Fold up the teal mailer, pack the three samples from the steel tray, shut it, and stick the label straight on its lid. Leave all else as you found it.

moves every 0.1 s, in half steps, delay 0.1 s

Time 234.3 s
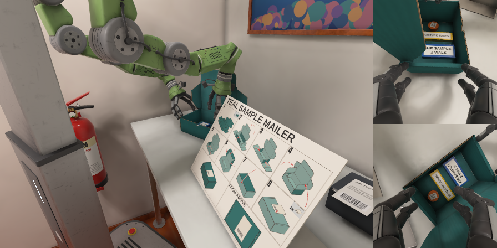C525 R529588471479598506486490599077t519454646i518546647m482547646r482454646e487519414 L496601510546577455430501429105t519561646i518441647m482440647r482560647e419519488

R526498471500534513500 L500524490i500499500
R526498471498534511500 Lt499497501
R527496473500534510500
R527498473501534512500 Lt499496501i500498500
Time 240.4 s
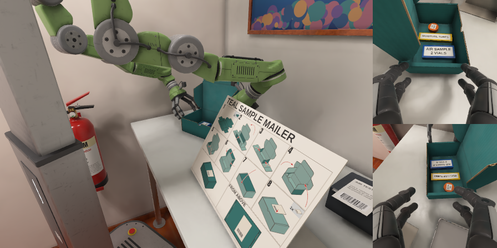C525 R539585452455576546571500570077t519454646i518546646m482547646r482454646e497515402 L497601510548575455431500427105t518560647i518439646m482440647r482560647e420519489

hold
Li500505501
Lt497495500
R500496503499498498500t500504500i500495500m500495500r500505500
R502488506496500495500t500510500i500490500m500490500r500511500
R504474509496502491500t500512500i500488500m500488500r500512500 Li500506502
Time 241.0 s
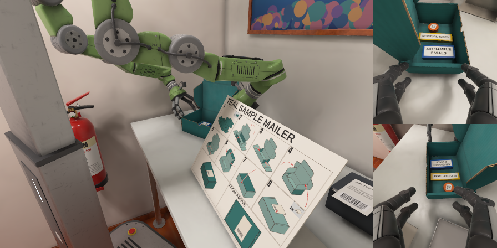C525 R539585453455577545570500571073t519456646i518544646m482545646r482456646e498515402 L497601510548575455431500427105t518560646i518440646m482440647r482560647e420519489

R508452514491502484500t500512500i500488500m500488500r500512500 Lt497495501
R511436519486502478500t500512500i500488500m500488500r500512500
R515424524485502474500t500511500i500488500m500488500r500511500
R517418527484502472500t500506499i500491498m500491498r500509498e474484509 Lt497495502
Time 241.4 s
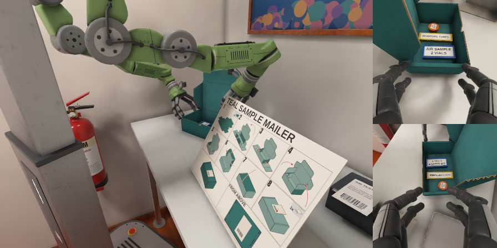C525 R542572457470587539572494570040t519473646i518528647m482529647r482473646e491510403 L497601510548575455431500427105t518560646i518440646m482440647r482560647e419519489

R515416531483502470500t499500500i500499500m500499500r500501500
R513418538484502472500t500502500i500498500m500498500r500502500
R510422554485502474500t500511497i500485496m500485496r500515496
R504432569485500474500t500500501i500500501m500500501r500500501
